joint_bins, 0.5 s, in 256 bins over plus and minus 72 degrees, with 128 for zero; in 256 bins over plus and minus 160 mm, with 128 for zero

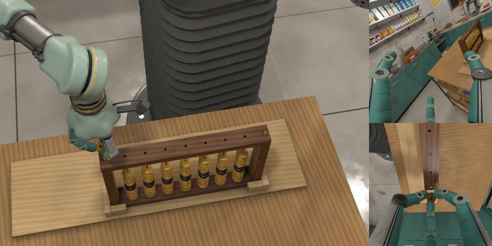R joints 123 56 -117 90 -109 111 -146, 496 -389 1097, 0 0 -100, 77 -64 0, 14, tips 0 -14 146, 14 8 146, -13 8 146. L joints 16 35 35 118 -110 95 -149, 463 327 1140, 67 -74 -7, -74 -67 -4, 142, tips 0 82 147, 71 -41 147, -71 -41 147. Torso joints 383. Camera 1042 -401 2013, -50 17 -85, 31 95 0

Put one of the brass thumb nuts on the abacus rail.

128 128 128 128 128 128 127 1 128 128 128 128 128 128 128 128 128 128 128 128 128 128 128 128 255 128 128 128 128 128 128 128 128 128 128
